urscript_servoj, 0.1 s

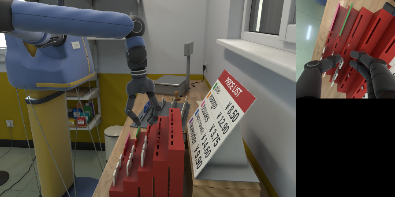R joints 115 68 -119 106 -78 3 98, 711 -542 207, 11 -1 -99, 87 49 9, 25, tips 0 -25 177, 15 23 178, -15 23 178. Torso joints 833. Base. Camera 950 -1421 586, -23 92 -30, 97 24 -1
servoj([2.0122, 1.1783, -2.0689, 1.8455, -1.3631, 0.0588, 1.7051])
rq_move(213)
set_thumb([0.000, -0.025, 0.177])
set_index([0.015, 0.023, 0.178])
set_middle([-0.015, 0.023, 0.178])
set_torso([0.833])
set_base([0.000, 0.000, 0.0000])

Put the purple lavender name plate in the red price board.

servoj([2.0175, 1.1558, -2.0572, 1.9303, -1.3630, 0.0760, 1.6578])
rq_move(212)
set_thumb([0.000, -0.024, 0.177])
set_index([0.015, 0.024, 0.178])
set_base([0.000, 0.000, -0.0002])
